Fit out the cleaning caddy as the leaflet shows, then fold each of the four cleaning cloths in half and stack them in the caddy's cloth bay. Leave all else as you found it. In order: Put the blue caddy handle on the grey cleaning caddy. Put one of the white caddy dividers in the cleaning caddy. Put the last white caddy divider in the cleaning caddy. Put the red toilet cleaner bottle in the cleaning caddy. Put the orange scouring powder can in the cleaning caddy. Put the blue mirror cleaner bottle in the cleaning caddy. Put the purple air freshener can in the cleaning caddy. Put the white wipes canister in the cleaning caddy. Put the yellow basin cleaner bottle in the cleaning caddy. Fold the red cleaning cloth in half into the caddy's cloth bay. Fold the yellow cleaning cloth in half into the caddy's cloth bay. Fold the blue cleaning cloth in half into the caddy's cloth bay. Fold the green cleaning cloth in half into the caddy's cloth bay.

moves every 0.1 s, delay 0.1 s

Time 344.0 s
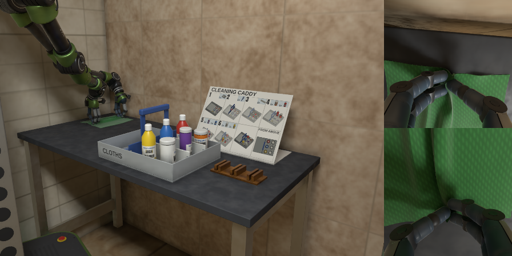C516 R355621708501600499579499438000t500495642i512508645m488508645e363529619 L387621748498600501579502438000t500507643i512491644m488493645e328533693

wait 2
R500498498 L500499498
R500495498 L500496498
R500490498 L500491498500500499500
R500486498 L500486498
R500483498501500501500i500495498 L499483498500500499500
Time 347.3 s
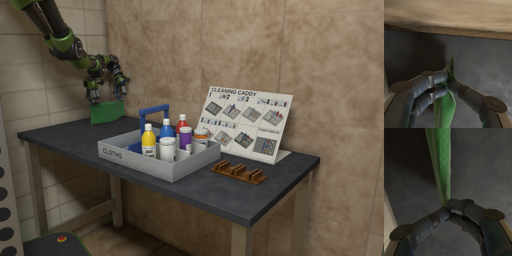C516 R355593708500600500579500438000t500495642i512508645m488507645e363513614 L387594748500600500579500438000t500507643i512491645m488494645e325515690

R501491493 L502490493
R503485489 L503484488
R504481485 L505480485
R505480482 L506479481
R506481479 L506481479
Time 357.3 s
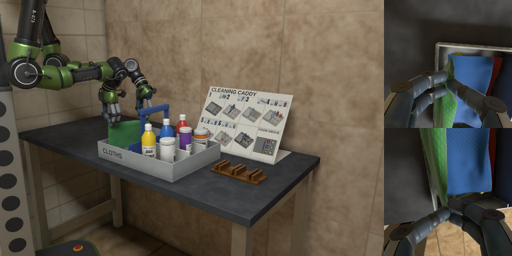C516 R416590579507600494578490438000t500495642i512508645m488507645e361530515 L446593620504600497579495438000t500507643i512491645m488494645e344531628

R516513486496500495500 L515513486496500495500
R516513486496500494500 L516512486496500494500
R515513487495500493500 L516512486495500494500
R515514487495500493500 L515512486496500493500
R515515487494500493500 L514513487495500494500
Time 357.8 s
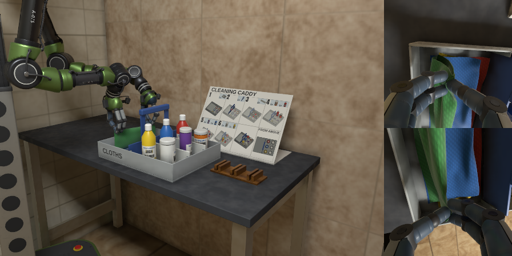C516 R423595574514598489577482439000t500495642i512508645m488507645e360530516 L453598615510599492578487439000t500507643i512491645m488494645e348531627

R515515487494500493500 L514513487496500494500
R514516487494500493500 L515513488496500494500
R513516487494500492500 L514514488496500494500
R512517487495500493500 L513515488496500495500
R511516489495500493500 L511514489496500495500
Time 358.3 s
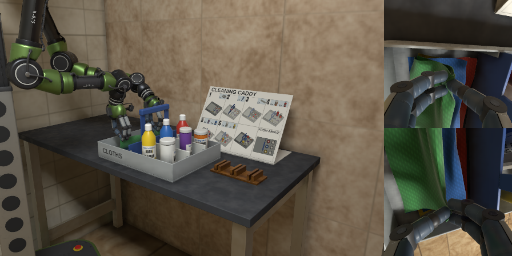C516 R430602568524595481574469441000t500495642i512508645m488507645e361530517 L460604609518597486576477440000t500507643i512491645m488494645e352529627

R510515490496500494500 L510513490497500496500
R508513492496500495500 L508511492498500496500
R506511493497500496500 L507509493498500497500
R504508495498500497500 L504507495
R503506497 L503505496
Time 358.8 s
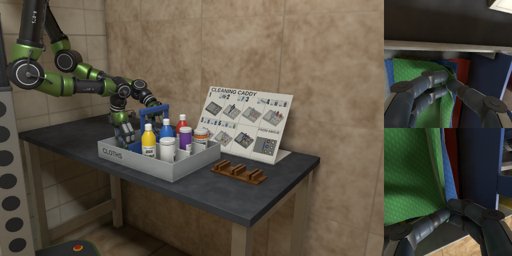C516 R434608564531592476572461443000t500495642i512508645m488507645e361530518 L464609605523596482575471441000t500507643i512492645m488494645e357527626

R501503498499500499500 L501503498499500499500
R500501499 L500501499
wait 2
Rt500505498
Rt500500499i500499499m500499499 Lt500498499i500501499m500501499
Rt500491502i500506501m500507501 Lt500507502i500494501m500493501
Rt500485503i500511502m500512502 Lt500513503i500489502m500487502
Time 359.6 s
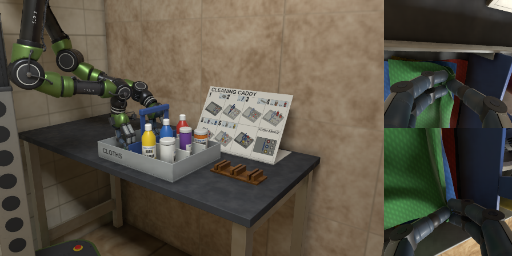C516 R435609564532591475572459443000t500495642i512508645m488507645e362530518 L465610605524595481575469441000t500507643i512491645m488494645e359527626

Rt500485504i500512502m500513502 Lt500514503i500489502m500487502
Rt500491502i500508501
Lm500496500
Rm500501500 Lt500501500i500499500
hold
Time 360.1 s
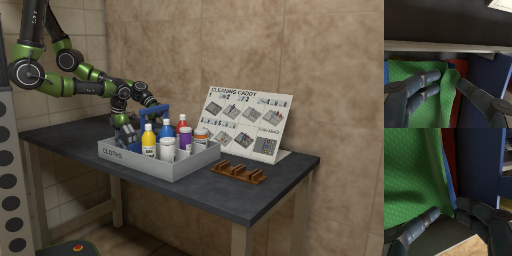C516 R435609564532591475571459443024t500479645i512520646m488520647e362530518 L465610605524595481575469441023t500521646i512480646m488480646e359527626

hold
R499493500 L499493500
R498486501 L499486500
R496477503501499500500 L498476501
R493470506502499502500 L496469503500500501500
R491467509503499503500 L494464507
